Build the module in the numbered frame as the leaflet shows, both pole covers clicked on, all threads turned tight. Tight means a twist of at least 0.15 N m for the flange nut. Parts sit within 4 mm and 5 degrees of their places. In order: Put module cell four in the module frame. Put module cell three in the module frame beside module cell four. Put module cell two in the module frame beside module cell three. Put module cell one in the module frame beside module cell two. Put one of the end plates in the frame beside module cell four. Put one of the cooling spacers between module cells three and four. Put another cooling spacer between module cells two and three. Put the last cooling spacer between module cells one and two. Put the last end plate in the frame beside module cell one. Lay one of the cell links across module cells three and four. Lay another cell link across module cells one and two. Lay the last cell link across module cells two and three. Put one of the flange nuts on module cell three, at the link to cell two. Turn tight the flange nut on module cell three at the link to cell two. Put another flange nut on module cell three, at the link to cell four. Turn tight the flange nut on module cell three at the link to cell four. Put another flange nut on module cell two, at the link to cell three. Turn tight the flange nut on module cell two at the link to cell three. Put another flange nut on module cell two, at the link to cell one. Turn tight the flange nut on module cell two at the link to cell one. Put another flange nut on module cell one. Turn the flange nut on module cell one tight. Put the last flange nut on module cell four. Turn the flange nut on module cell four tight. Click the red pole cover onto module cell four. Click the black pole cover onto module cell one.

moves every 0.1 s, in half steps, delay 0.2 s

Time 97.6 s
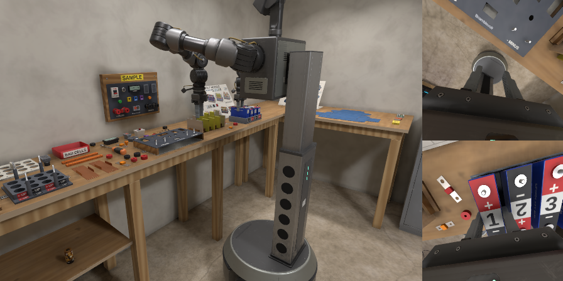C518 R556600742500600500565500576040e607499729 L482579596500600500533500594046e444478561

R499502497
R499496497
hold
hold
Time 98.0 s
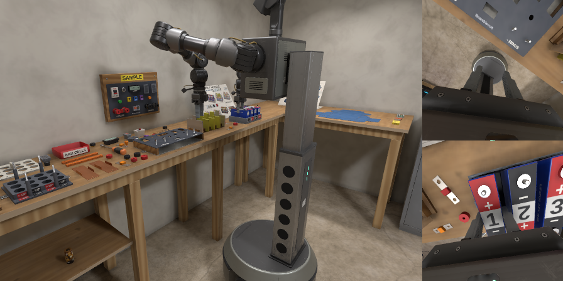C518 R556602742500600500565500576040e606500729 L482579596500600500533500594046e444478561

hold
R499500497500500500510
R499500497502500501506
hold
hold
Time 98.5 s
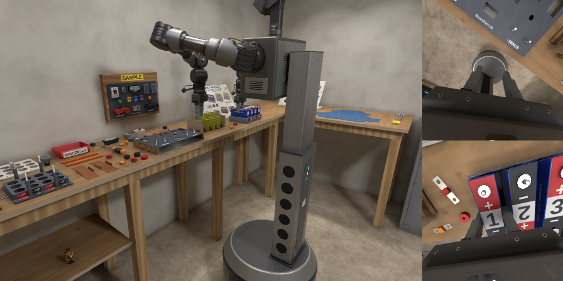C518 R556602742500600500565500576043e606500729 L483579596500600500533500594046e444478561

hold
hold
hold
hold
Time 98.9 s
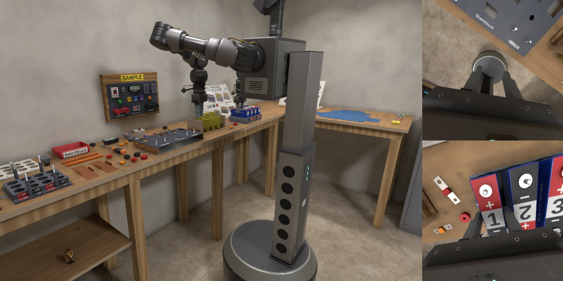C518 R556602742500600500565500576046e606500729 L482579596500600500533500594046e444478561

hold
hold
R502502501
R501502503
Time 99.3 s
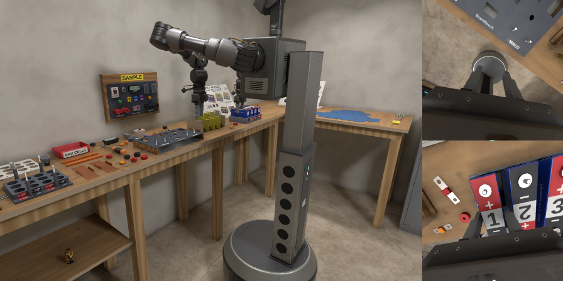C518 R556602742500600500565500576046e606500729 L482579596500600500533500594046e444478561

hold
hold
hold
R500472500
R499442497500500500496
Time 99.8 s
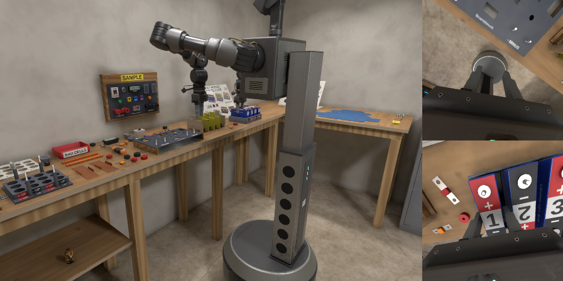C518 R556603742500600500565500576046e606500729 L482579596500600500533500594046e444478561

R487410480
R473402455498500499490
R446420425
R426450404500502500495e437468490
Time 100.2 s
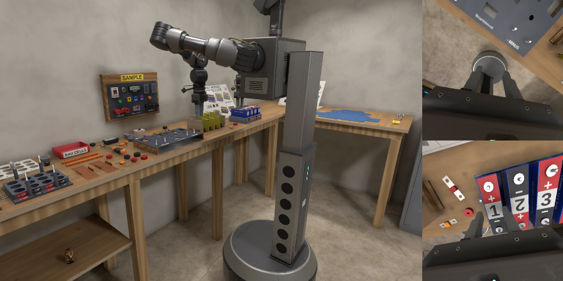C518 R554589739499600500565500576036e608493729 L483579596500600500533500594046e444478561

R407472398e407480484
R396478405500504500500e395480477
R386480420
R378482434498502499500
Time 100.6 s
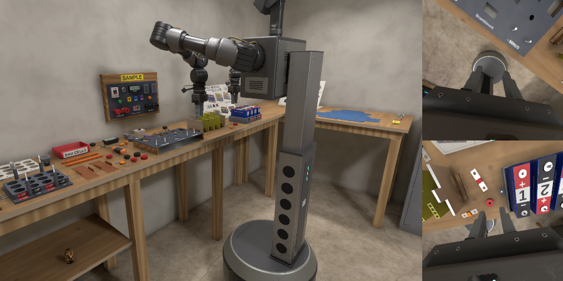C518 R535581719500600501566500575031e593488726 L482579596500600500533500594046e444478561

R376486450498502499500
R384496460
R423520476
R464540488
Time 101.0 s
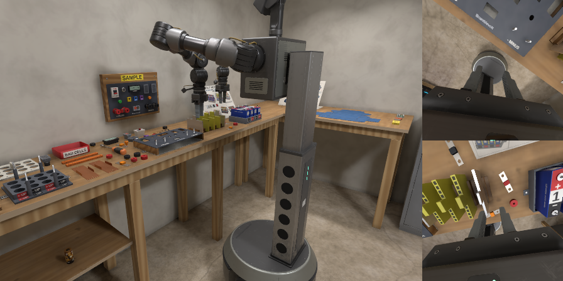C518 R512579709500600500567500574031e571487718 L482579596500600500533500594046e444478561

R496538500
hold
hold
hold
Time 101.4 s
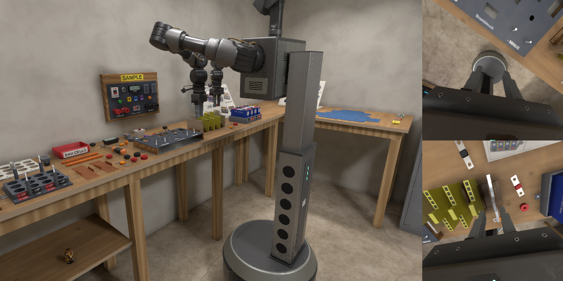C518 R510584709500600500567500574031e565491716 L482579596500600500533500594046e444478561

hold
hold
hold
R502500501
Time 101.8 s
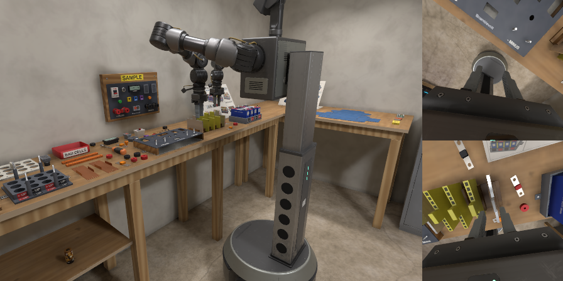C518 R510584709500600500567500574031e566491716 L482579596500600500533500594046e444478561

hold
R502510501
R503526503502502501500
R506542507
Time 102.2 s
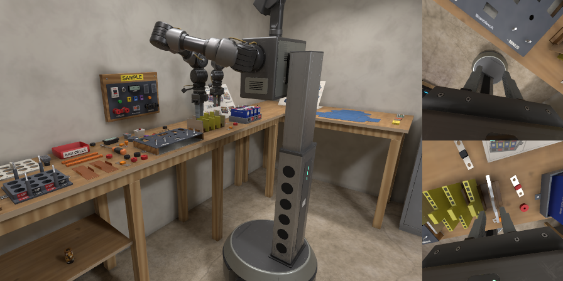C518 R510585709500600500567500574031e566492716 L482579596500600500533500594046e444478561

R504548506
R503548503
R500542500
R501530498
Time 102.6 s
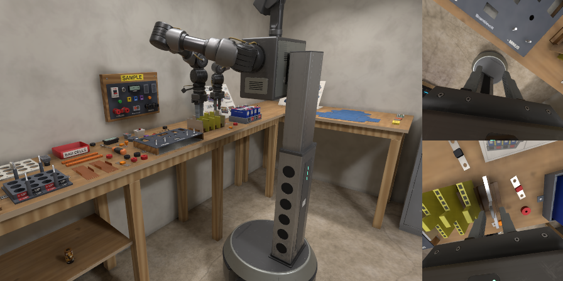C518 R511593710500600500568500574031e565497716 L482579596500600500533500594046e444478561

R499514497500500500500
hold
R500500500
R502500501500500500469
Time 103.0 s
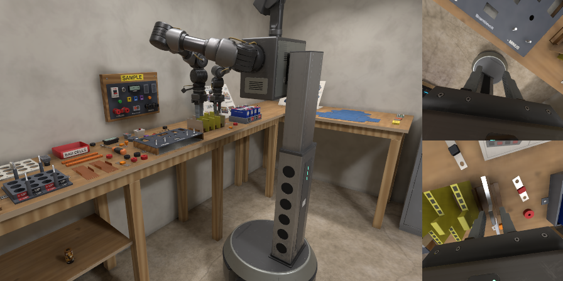C518 R511597709500600500568500574031e565500716 L482579596500600500533500594046e444478561

hold
hold
hold
hold
hold
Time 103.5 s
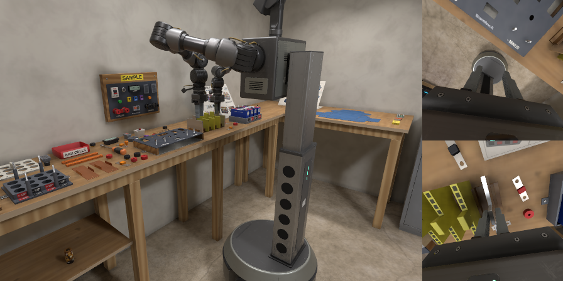C518 R511597710500600500568500574008e565500716 L482579596500600500533500594046e444478561

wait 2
R500474500
R500446500
R498412499e512436503
R502392501
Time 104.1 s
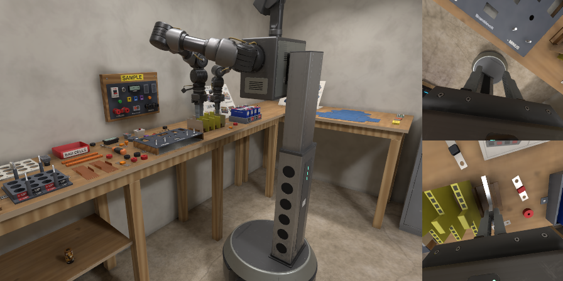C518 R511593710500600500568500574008e565497716 L482579596500600500533500594046e444478561

R509374506e522408498
R522370520e537402500
R549386543e561412509
R577414567e584438521
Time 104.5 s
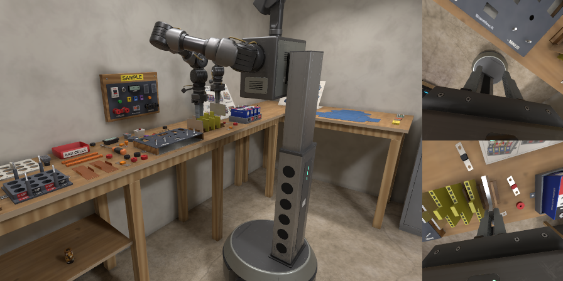C518 R512571711500600500568500574008e570481716 L482579596500600500533500594046e444478561

R596452584500498500500e598470530
R605478594e601488532
R606494596e598500529
R604498595500498500500e594504523
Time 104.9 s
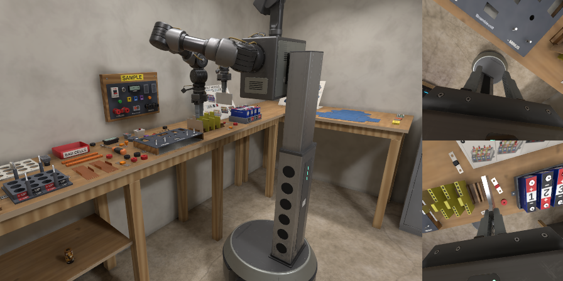C518 R531559728500600500567500574008e587473721 L482579596500600500533500594046e444478561

R606498596e590506519
R605496594e583506514
R607498594e576506509
R607498594500498500500
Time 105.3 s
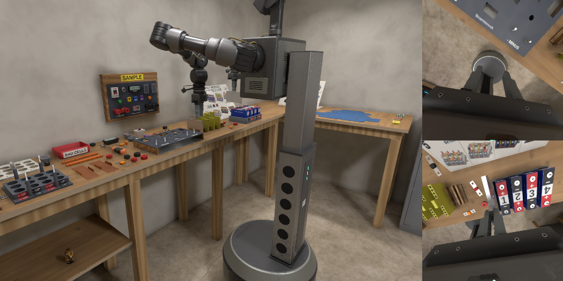C518 R551559746500600500566500575008e605474725 L482579596500600500533500594046e444478561

R608498597
R606498596
R605498594501498498500
R600502589
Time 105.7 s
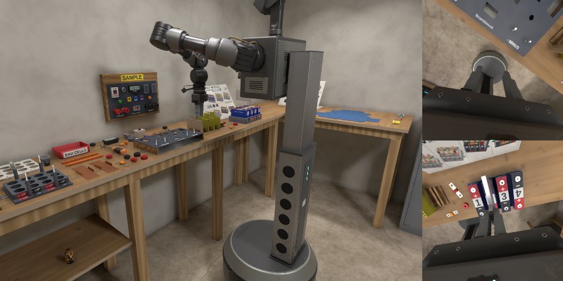C518 R569560763499600499565501576008e617476726 L482579596500600500533500594046e444478561

R582520574
R560542554
R533556530
R512554513
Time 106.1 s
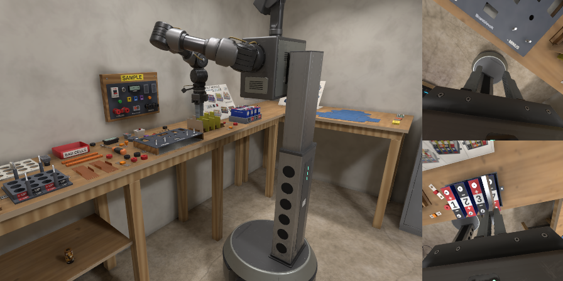C518 R587565778500600499565500576008e619480727 L482579596500600500533500594046e444478561

R499534502
R499512497
hold
hold
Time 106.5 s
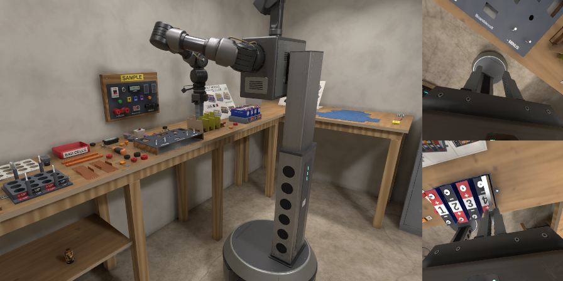C518 R587571779500600500565500576008e618485728 L482579596500600500533500594046e444478561

hold
hold
R498504499
R498510499502498501500
R498516499
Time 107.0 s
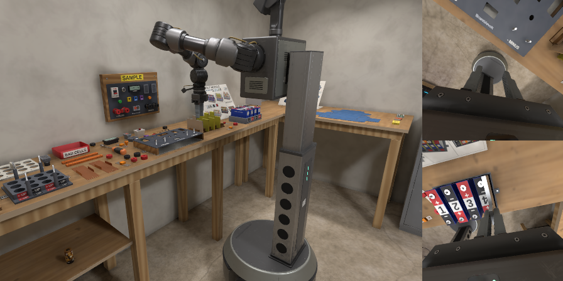C518 R588571779500600500565500576008e618485728 L482579596500600500533500594046e444478561

R501522498e507522503
R501534498501500503500
R501548498502502505500
R501554496504500506500e527540502
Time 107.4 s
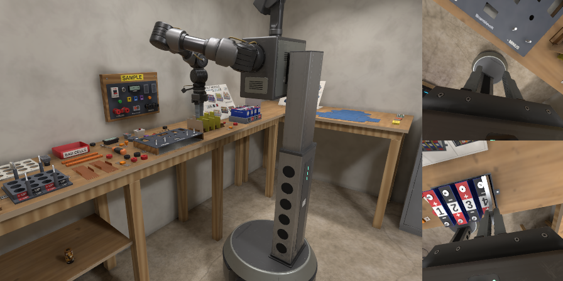C518 R587575779500600501564499577008e619489728 L482579596500600500533500594046e444478561

R503552497504500506500
R503538497
R501524498
R501510496
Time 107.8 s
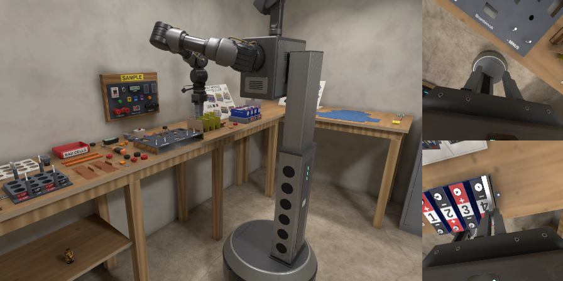C518 R588586779496600503564500577008e623495729 L482579596500600500533500594046e444478561

R504504495
R504506495
R501510498499500497500
R496520500498500495500e473522502
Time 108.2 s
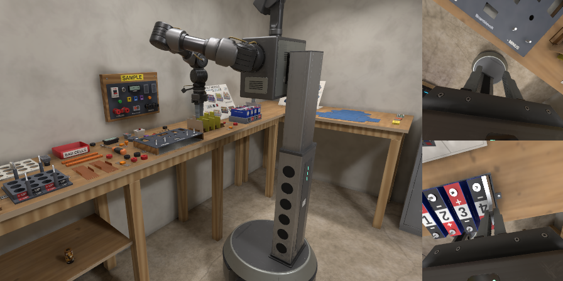C518 R588588778496600503564500577008e624496729 L482579596500600500533500594046e444478561

R491526505496500494500
R494528504496500494500
R495522502
hold
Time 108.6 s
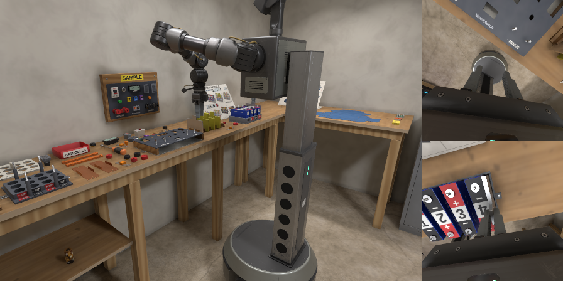C518 R587593779499600501564500576008e618501729 L482579596500600500533500594046e444478561

R501502498
hold
hold
hold
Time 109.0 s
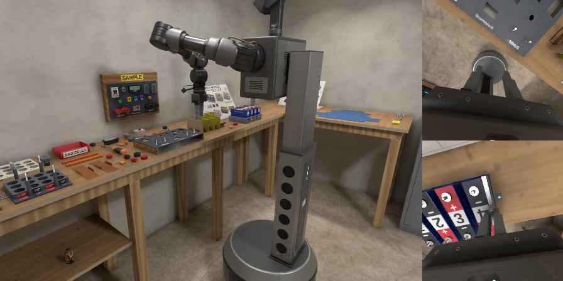C518 R587595779500600501564499576008e616502729 L483579596500600500533500594046e444478561

R500502500500500500512
hold
hold
hold
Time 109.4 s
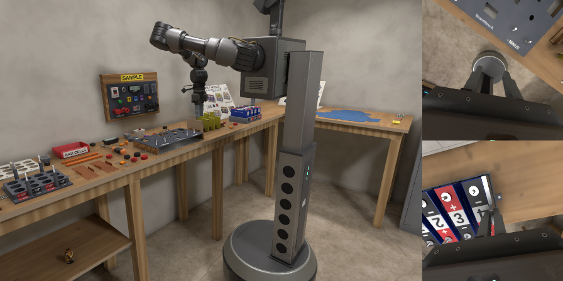C518 R587595779500600501565499576020e616502729 L482579596500600500533500594046e444478561

hold
hold
hold
hold
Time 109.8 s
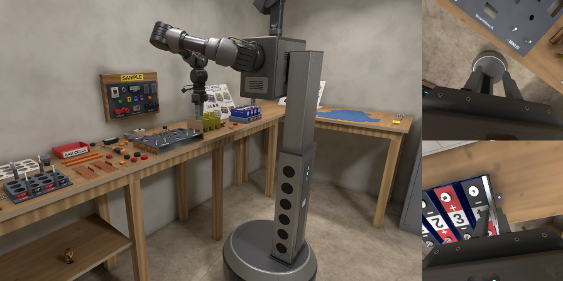C518 R587595779500600501564499576020e616502729 L482579596500600500533500594046e444478561

R500470500
R498440495
R477414478
R452414453500500500503
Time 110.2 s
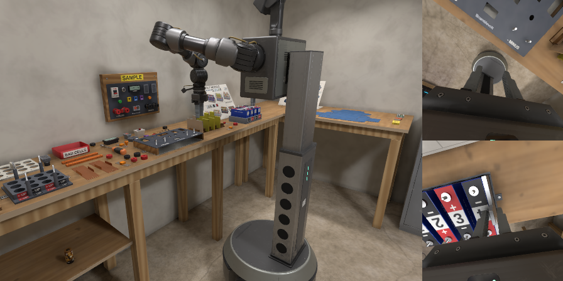C518 R587592779500600501564499576020e618499729 L482579596500600500533500594046e444478561

R421438428
R405470410498502499505e486478499
R393494401e464476499
R393500401e449482499
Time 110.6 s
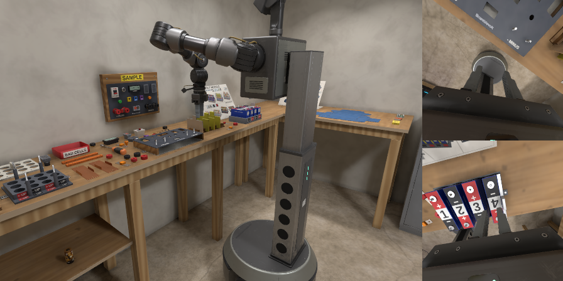C518 R577578769500600501565499576025e619492729 L483579596500600500533500594046e444478561

R391500401e441486498
R392498399499502502503e432494497
R392498399e419484491
R394498399e413480487
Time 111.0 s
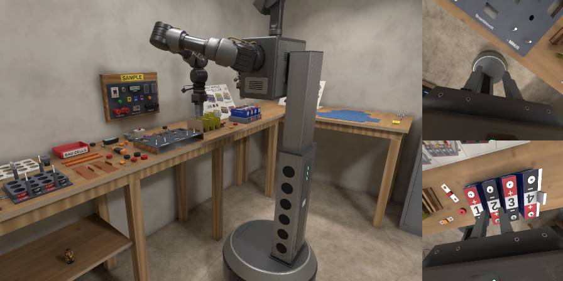C518 R556578750500600501565499576028e608489729 L482579596500600500533500594046e444478561

R392498399
R394498399500502500503
R394498399
R393498401
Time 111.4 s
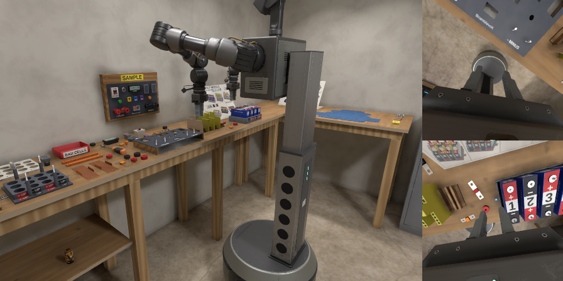C518 R533577729500600501566500575031e590486725 L482579596500600500533500594046e444478561

R393498401e389494454
R393500401498502499503e387482442
R398502405e395488439
R409510414e407506441
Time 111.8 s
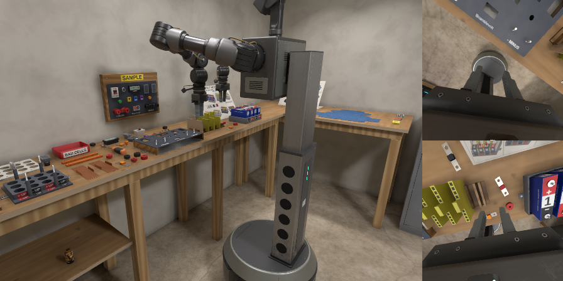C518 R515577712500600501567499575034e569485717 L482579596500600500533500594046e444478561

R441530442e436522460
R474546474
R494540498
hold
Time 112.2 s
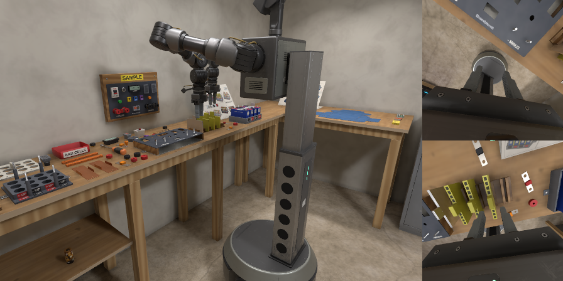C518 R500581698501600500567499574034e555488708 L482579596500600500533500594046e444478561

hold
hold
hold
hold
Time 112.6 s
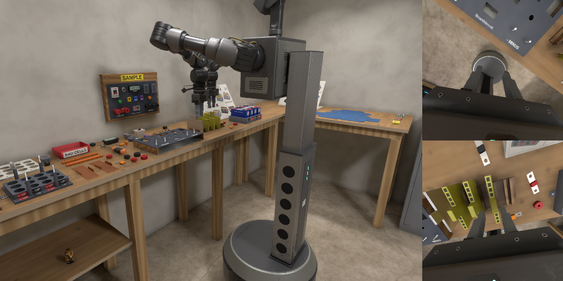C518 R500584698500600500567500574034e555490708 L482579596500600500533500594046e444478561

R502500501
hold
hold
R503516503
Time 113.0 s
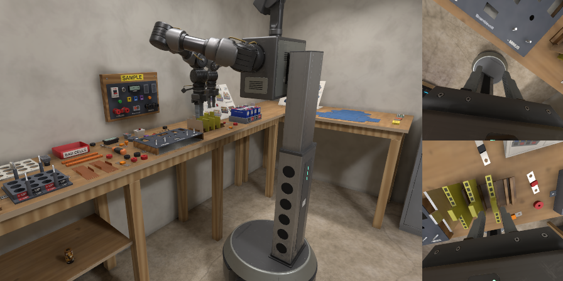C518 R500584698500600500567500574034e555490708 L482579596500600500533500594046e444478561

R507534505499502502500
R506548507
R502548505
R501546503
